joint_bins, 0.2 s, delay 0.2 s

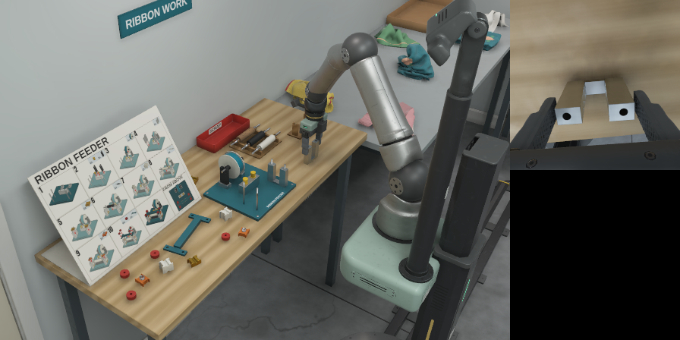R joints 21 38 -12 103 12 40 -37, 490 -257 60, 0 0 -100, -3 -100 0, 78. Torso joints 559. Base. Camera -328 1265 1174, 47 -67 -58, -81 -58 1

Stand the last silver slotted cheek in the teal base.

127 125 127 128 127 131 129 150 128 128 128 128
